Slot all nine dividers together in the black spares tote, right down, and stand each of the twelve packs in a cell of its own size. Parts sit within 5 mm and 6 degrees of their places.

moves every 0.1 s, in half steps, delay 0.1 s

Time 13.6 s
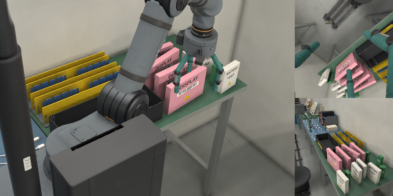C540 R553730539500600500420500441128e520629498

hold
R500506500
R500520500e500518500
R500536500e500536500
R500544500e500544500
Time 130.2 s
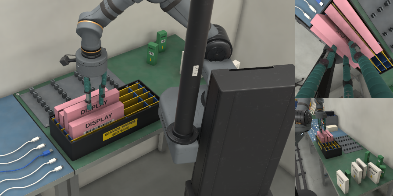C540 R470760547501600500441501581038e515649550

R502514500
hold
hold
hold
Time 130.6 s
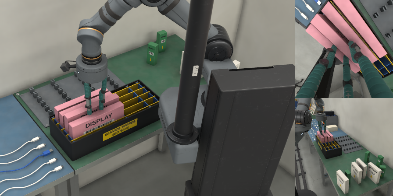C540 R471763547501600500441501581038e514650551

R498500500500500500510
hold
hold
hold
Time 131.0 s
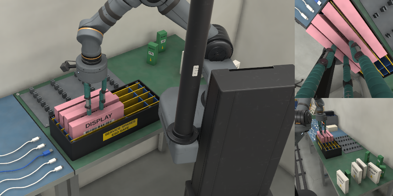C540 R470763547501600500441501581047e514650550

hold
hold
hold
hold
R508484512502496500500
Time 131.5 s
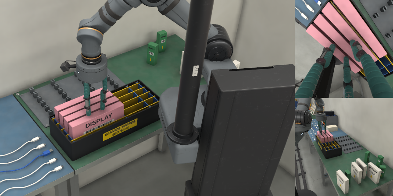C540 R470763547501600500441501581049e514650550

R519470528502492500497
R539468556500488500500
R554476583502484500500
R563486599502480500500
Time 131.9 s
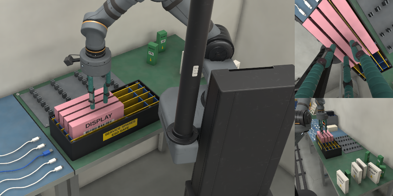C540 R476758556500600501435500576046e523645556

R565492601502476498500
R565496599504474499500
R565498599504474499500
R567500600505472497500
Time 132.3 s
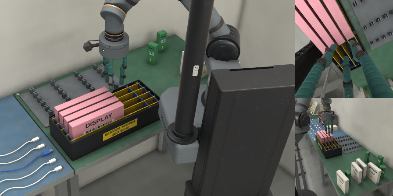C540 R490756577500600503423498563046e534642567

R565500601505470497500
R565500601504470499500
R565500601504470499500
R567500602505468497500
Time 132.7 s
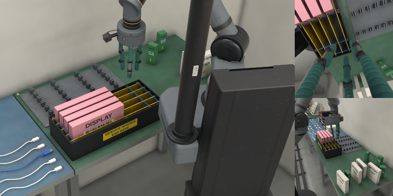C540 R505756599500600505411498545046e544642576

R565500599505468497500
R565498599507468497500
R565498601507466497500
R565500601505466497500
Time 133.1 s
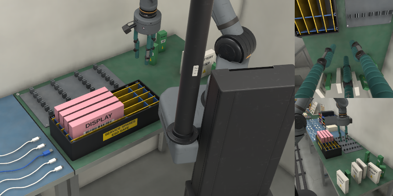C540 R519756621500600508402498522046e552644586

R565500601505468497500
R567500600507468495500
R567500600507468495500
R565500599505468497500
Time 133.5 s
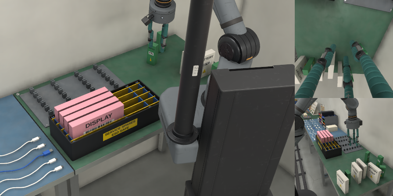C540 R533756642500599511400501497046e560648596

R565500601505470497500
R565500601507470495500
R565500599507470495500
R565504599505472497500
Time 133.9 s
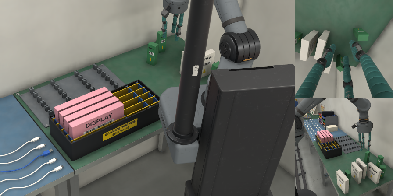C540 R548756664500599513403503474046e567656607

R565510601505474497500
R561520599505476495500
R558528592507480495500
R545536573507482497500
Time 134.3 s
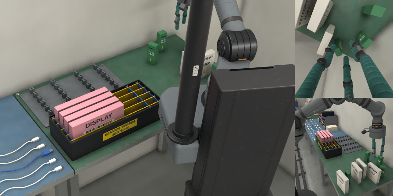C540 R562759685500599515410506457046e572671620

R533542553505486497500
R516540533505492497500
R505532517502494498500
R499516506
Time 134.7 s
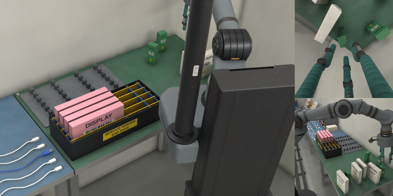C540 R568767695500599516414508449046e573683625

R500504502
hold
hold
R498516502502502500500
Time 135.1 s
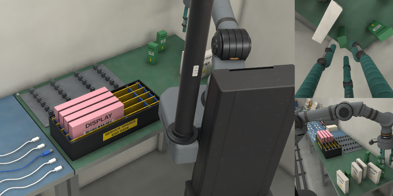C540 R568769695500599517415508448046e573684625

R498532502504502501500
R500536500
R502526500
R500514500
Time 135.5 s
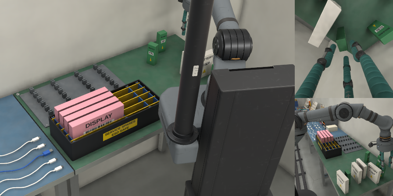C540 R568775695500598518414509449046e574686625

R498504500
hold
R500500500500500500473
hold
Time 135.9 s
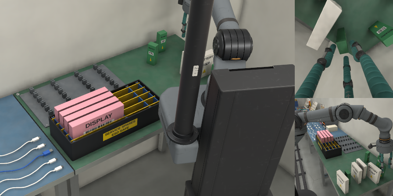C540 R568776695500598518414509449046e574686625

hold
hold
hold
hold
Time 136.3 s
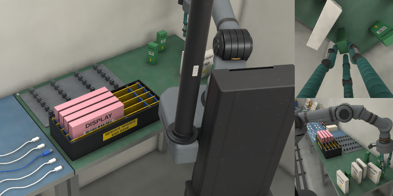C540 R568776695500598518414509449031e574686626

hold
hold
hold
hold
R500476500
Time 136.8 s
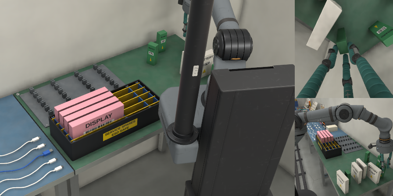C540 R568776695500598518414509449030e574686626

R498448498500504500500
R496418491498510500500
R491400482498514500500
R481392468498518500500
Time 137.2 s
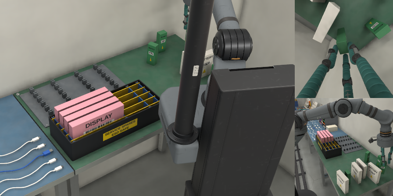C540 R567760694500598519411509455030e573676623

R472396452496520499500e485422459
R463410434496522499500e485422450
R454428418496524501500
R448450407496526501500
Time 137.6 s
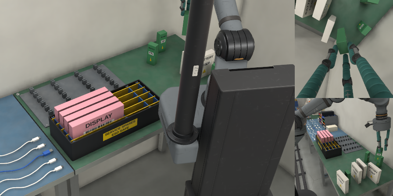C540 R559740681503598518405509469030e570657611

R443466400496526499500
R440482397496526499500
R438492395496528499500
R438498395496528499500
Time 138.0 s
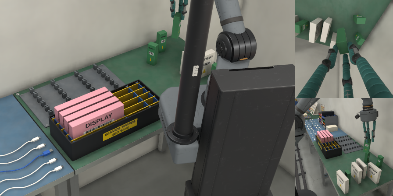C540 R546735660506598516401508489030e565644597

R438500395496528499500
R438502395496528501500
R438502395498528500500
R438504393498526500500
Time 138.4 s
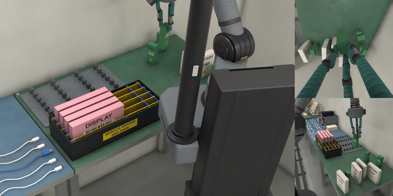C540 R533735638509599514401508509030e559638584

R438506395498526500500
R438510397498524500500
R438516397498524500500
R441526402498522500500
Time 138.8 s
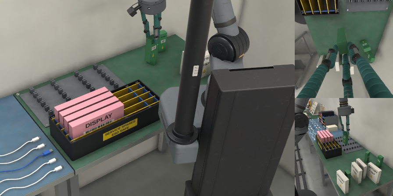C540 R520737615512598512404509527030e551635575

R445538411498518500500
R460550432498514500500
R474554455500512500500e464522497
R486546475500508502500
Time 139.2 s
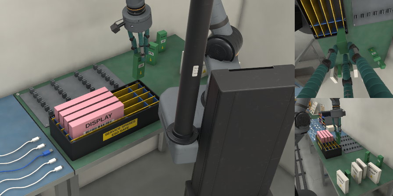C540 R511747600515598511408510538030e541638572

R496532491500504502500
R498516498
hold
hold
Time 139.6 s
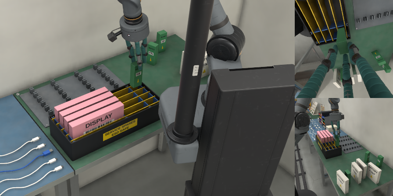C540 R510751599515598511409509540030e539640572

hold
hold
hold
R502506502500502500500
R502510500
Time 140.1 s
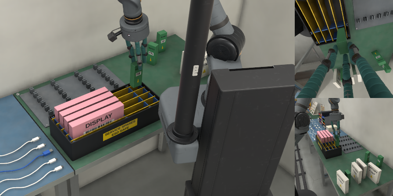C540 R510751599515598511409509540030e539640572

R502516500
R500522500
R500530500
R500538500
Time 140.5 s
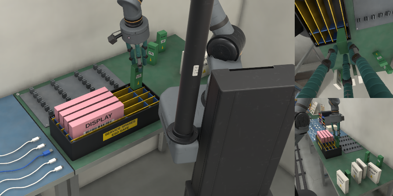C540 R510756599515598510409509541030e537642574

R500550500
R500558500
R500558500
R500552500
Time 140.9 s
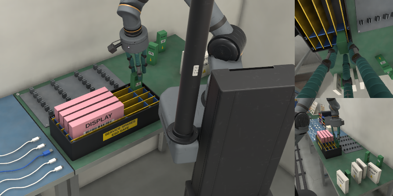C540 R510767599515598510409510541030e531648576

R500538500
R500524500
R500510500
hold
